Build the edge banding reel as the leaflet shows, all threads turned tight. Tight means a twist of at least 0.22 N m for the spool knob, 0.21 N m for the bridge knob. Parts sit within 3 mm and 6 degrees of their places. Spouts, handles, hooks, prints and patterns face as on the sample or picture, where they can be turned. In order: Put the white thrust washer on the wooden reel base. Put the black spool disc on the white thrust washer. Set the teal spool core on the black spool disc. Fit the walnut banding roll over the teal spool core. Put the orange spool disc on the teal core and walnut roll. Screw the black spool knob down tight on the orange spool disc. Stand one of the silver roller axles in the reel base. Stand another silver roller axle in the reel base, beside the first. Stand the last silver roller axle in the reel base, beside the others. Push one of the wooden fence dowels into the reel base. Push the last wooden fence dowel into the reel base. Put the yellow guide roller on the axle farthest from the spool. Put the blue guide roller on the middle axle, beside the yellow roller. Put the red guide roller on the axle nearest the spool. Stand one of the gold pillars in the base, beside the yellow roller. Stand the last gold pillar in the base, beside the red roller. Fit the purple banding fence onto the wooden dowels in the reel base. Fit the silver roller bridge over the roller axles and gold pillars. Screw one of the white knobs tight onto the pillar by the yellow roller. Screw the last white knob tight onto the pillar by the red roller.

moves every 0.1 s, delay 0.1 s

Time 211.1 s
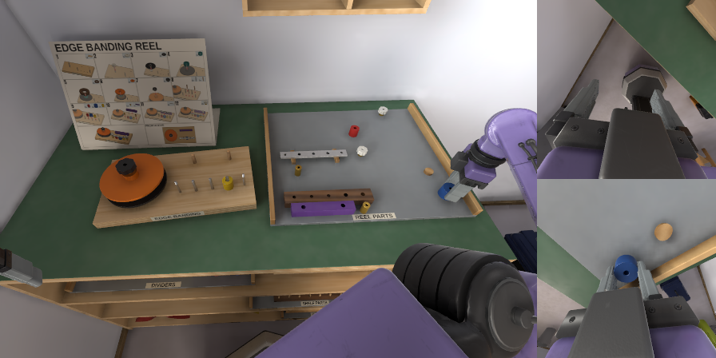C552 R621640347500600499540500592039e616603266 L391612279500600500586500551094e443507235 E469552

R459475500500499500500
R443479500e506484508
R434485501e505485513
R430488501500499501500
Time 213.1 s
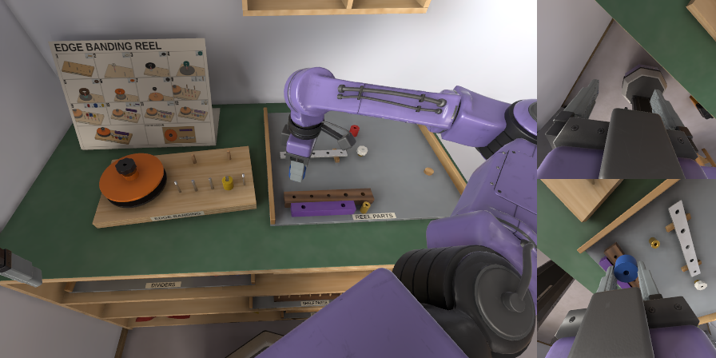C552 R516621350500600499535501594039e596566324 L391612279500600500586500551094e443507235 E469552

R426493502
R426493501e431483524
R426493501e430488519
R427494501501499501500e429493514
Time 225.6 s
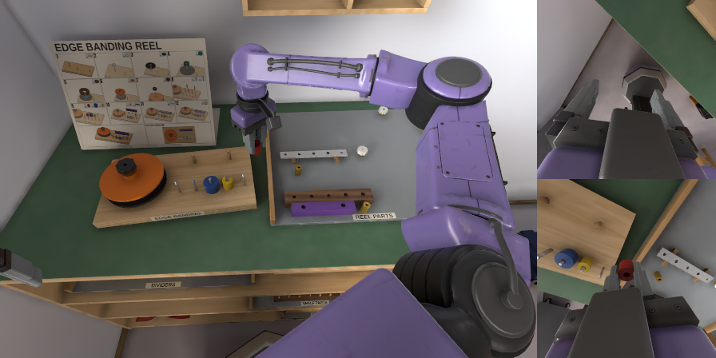C552 R492621371500600500575500566027e569559337 L392612279500600500586500551094e443507235 E469552

hold
R500500500
hold
B500500495
B500500481
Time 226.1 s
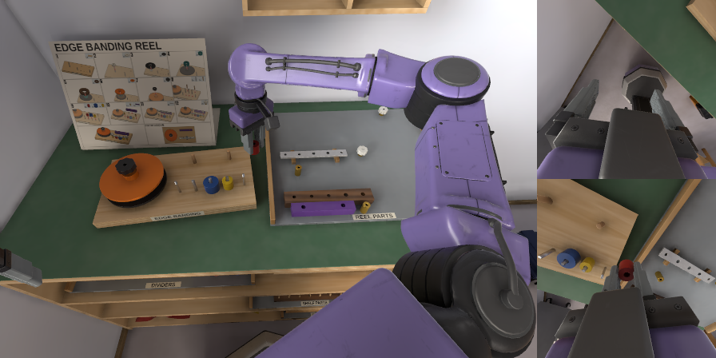C552 R491620370500600500575500566027e568559337 L391612279500600500586500551094e443507235 E469552

R501500500 B500500464
L502499501 B500500454
R503500501 L502499502 B500500456
B500500470
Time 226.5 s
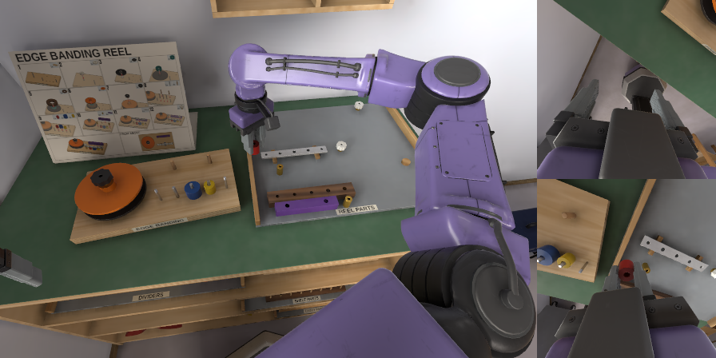C552 R491621370500600500575500566027e566559338 L392612279500600500586500551094e443507233 E469552

R499499499 L499500499
R497499498
L498501498
hold
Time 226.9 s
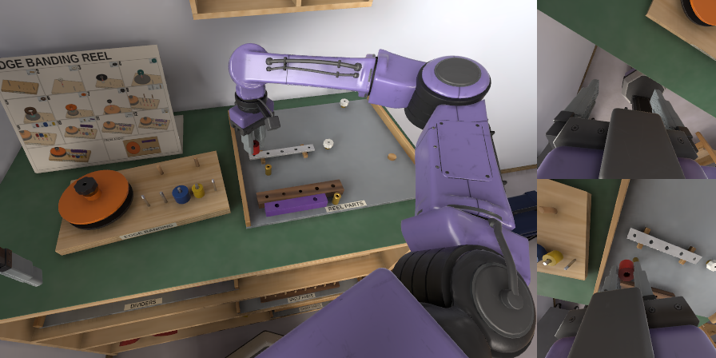C552 R492620370500600500575500566027e569559337 L392612279500600500586500551094e443507235 E469552

hold
hold
hold
R499500500
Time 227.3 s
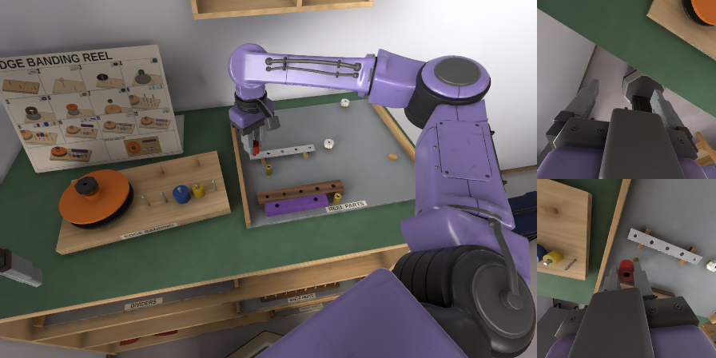C552 R491620370500600500575500566027e568559337 L391612279500600500586500551094e443507234 E469552

hold
hold
hold
hold
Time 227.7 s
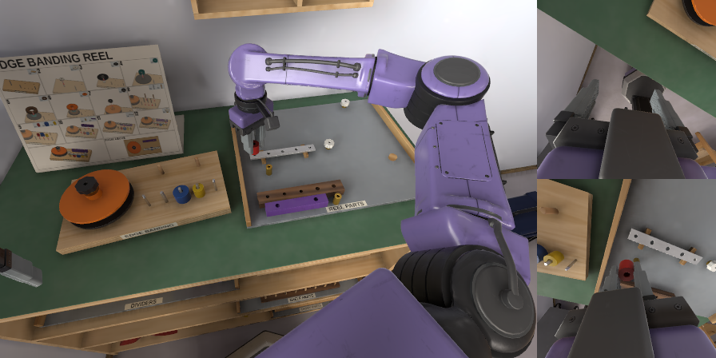C552 R491621370500600500575500566027e568559337 L392612279500600500586500551094e443507235 E469552

hold
R492498495500497500500
R482497490500493500500
R467494482500487500500
R455493476500482500500e466496505
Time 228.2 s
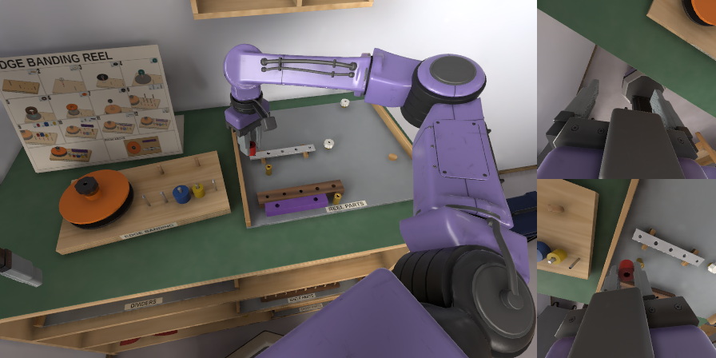C552 R488620369500600500572500569027e566559337 L391612279500600500586500551094e443507235 E469552

R447493472500480500500e459496504
R443494470500479501500e454499503
R442496469500478501500e452500501
R442497468500478501500e451500498
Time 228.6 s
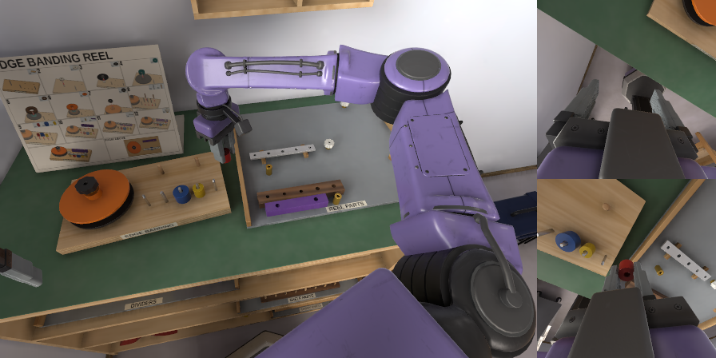C552 R471618360501600500555500584027e554557339 L392612279500600500586500551094e443507235 E469552

R442499468500478501500e448503496
R441499468500478501500e447504492
R442500469500478501500e446506489
R445501471500478501500e448506486
